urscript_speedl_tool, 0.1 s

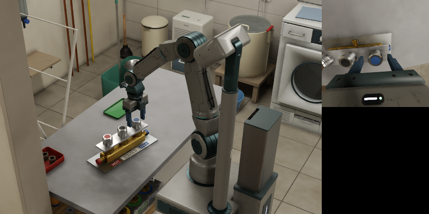R -106 1265 1815, 1 100 -1, 69 0 73, 70. Base. Camera 1387, 0 55 84, 100 0 0

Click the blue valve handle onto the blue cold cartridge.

speedl(in_tool([-0.015, 0.000, -0.160, 0.00, 0.00, 0.00]), a=5)
rq_move(93)
set_base([0.000, 0.000, 0.00])
